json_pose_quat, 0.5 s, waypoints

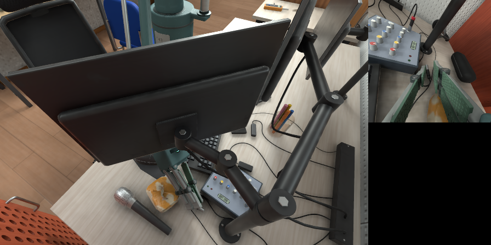R 923 688 783, 41 78 -47, 85 -14 51, 23. Camera 1072 735 1424, -52 -31 -80, -51 86 0
{"arm": {"position": [0.923, 0.688, 0.783], "rotation": [0.122, -0.565, -0.644, -0.501], "gripper": 0.023}}

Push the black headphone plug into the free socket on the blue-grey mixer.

{"arm": {"position": [0.923, 0.692, 0.779], "rotation": [0.121, -0.565, -0.644, -0.500], "gripper": 0.008}}
